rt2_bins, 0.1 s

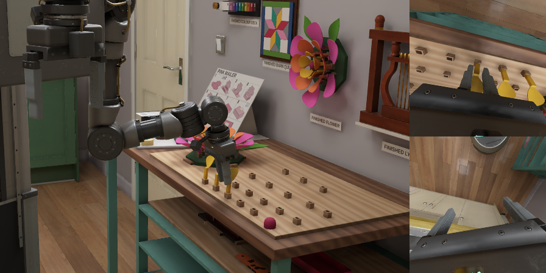R 505 -278 1261, 0 0 -100, 0 100 0, 110. L 285 497 911, 10 17 -98, -89 46 -1, 22. Base. Camera 1203 -893 1432, -57 79 -23, 81 59 2

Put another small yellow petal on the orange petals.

0 128 128 128 128 128 128 0 129 128 127 128 128 128 214 128 128 128
